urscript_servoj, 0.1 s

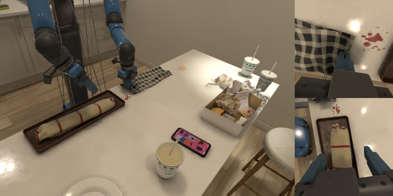R joints 19 28 86 31 -110 -101, 602 -279 1075, 18 46 -87, 98 2 21, 94. L joints -27 33 58 -4 -93 26, 568 -21 938, 0 7 -100, -2 -100 -7, 2. Torso joints 808. Base. Camera 1208 -597 1560, -51 59 -63, 71 70 9
servoj([0.3295, 0.4963, 1.5040, 0.5485, -1.9204, -1.7543]) # right
rq_move(0) # right
servoj([-0.4765, 0.5826, 1.0137, -0.0633, -1.6240, 0.4529]) # left
rq_move(249) # left
set_torso([0.808])
set_base([0.000, 0.000, 0.0000])

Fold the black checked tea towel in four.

servoj([0.3291, 0.4974, 1.5028, 0.5483, -1.9204, -1.7540]) # right
servoj([-0.4757, 0.5811, 1.0096, -0.0638, -1.6211, 0.4521]) # left
rq_move(253) # left
set_base([0.000, 0.000, -0.0004])
